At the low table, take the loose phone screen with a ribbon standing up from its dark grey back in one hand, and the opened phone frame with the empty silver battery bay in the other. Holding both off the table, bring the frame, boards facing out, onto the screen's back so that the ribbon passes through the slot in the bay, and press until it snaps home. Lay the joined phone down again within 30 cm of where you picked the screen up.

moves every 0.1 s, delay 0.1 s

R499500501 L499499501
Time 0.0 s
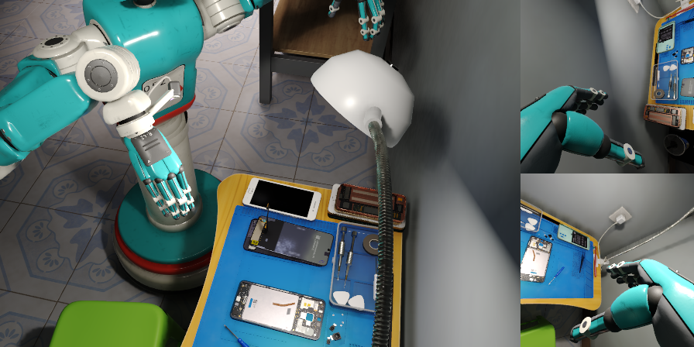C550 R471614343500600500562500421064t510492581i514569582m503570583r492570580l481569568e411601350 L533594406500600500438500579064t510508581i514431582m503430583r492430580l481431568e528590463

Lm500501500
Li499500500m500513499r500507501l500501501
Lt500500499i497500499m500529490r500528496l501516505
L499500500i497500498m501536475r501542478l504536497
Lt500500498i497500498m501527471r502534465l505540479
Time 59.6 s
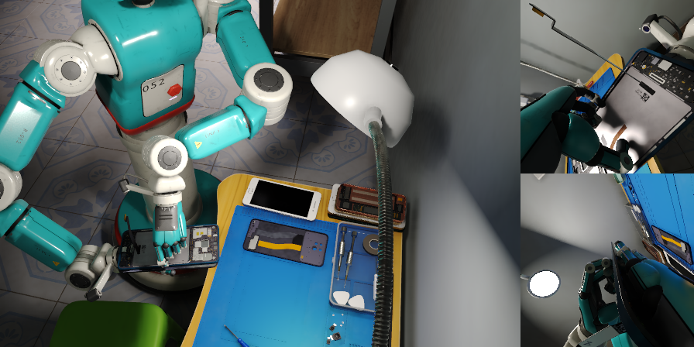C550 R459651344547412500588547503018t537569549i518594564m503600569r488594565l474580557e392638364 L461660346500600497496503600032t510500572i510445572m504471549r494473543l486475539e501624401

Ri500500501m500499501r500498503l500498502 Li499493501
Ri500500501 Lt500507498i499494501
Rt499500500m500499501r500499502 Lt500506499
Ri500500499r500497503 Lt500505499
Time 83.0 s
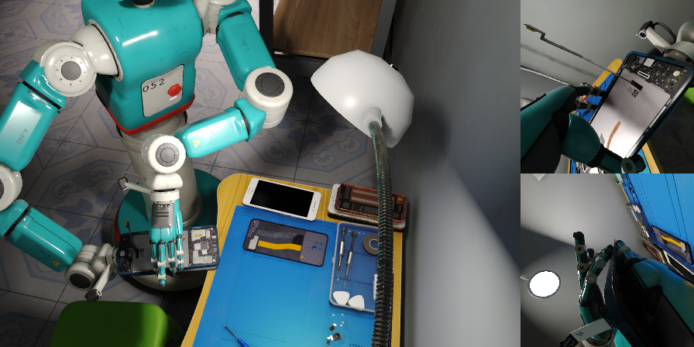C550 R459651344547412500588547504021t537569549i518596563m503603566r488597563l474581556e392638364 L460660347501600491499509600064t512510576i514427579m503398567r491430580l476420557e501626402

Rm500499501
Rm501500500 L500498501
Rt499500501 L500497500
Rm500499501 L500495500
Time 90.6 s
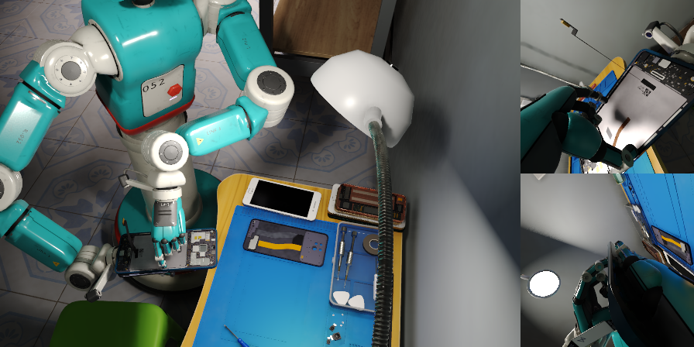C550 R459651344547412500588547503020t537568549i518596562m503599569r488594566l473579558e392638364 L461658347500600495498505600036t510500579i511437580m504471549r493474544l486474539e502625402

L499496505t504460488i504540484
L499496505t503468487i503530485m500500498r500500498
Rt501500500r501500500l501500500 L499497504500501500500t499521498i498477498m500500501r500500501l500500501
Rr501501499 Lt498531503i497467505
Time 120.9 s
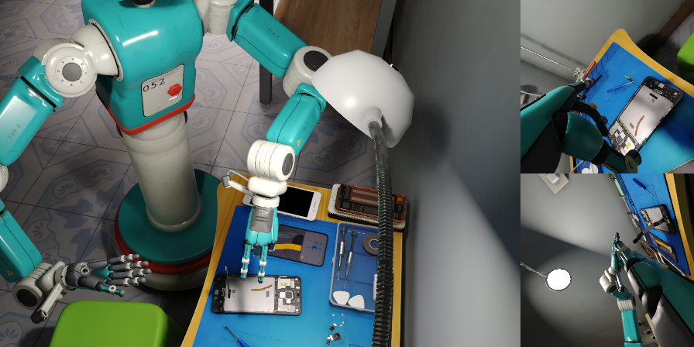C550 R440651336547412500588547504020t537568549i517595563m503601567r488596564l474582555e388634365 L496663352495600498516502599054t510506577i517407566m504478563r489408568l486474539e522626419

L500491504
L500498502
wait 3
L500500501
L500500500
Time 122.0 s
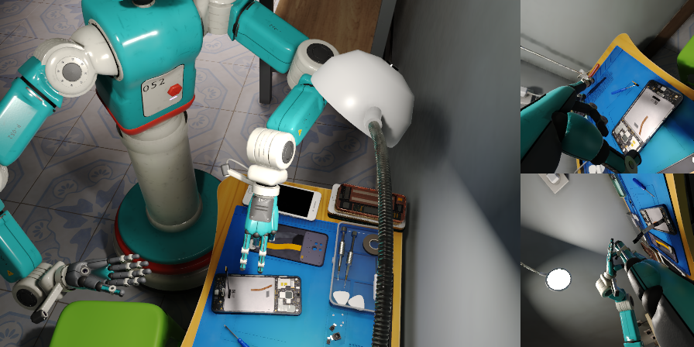C550 R440651336547412500588547504020t537568549i517595563m503601567r488596564l474582555e388634365 L496662352495600499516502599054t510506577i517407566m504478563r489408568l486474539e523625420

hold
hold
hold
hold
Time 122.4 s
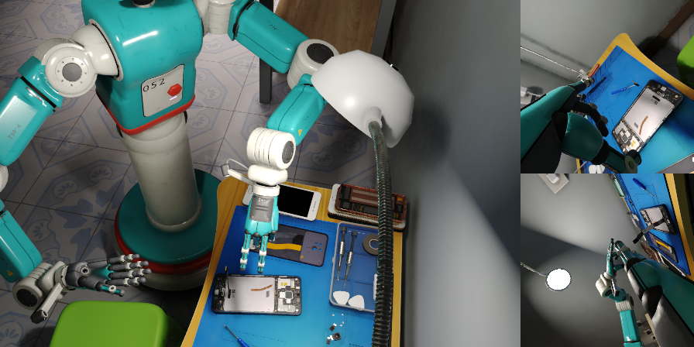C550 R440651336547412500588547504020t537568549i517595563m503601567r488596564l474582555e388634365 L496662352495600499516502599054t510506577i517407566m504478563r489408568l486474539e523625420

hold
hold
hold
hold
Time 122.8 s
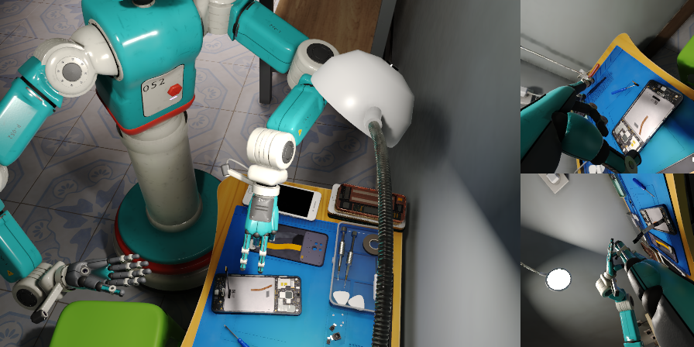C550 R440651336547412500588547504020t537568549i517595563m503601567r488596564l474582555e388634365 L496662352495600499516502599054t510506577i517407566m504478563r489408568l486474539e523625420

done
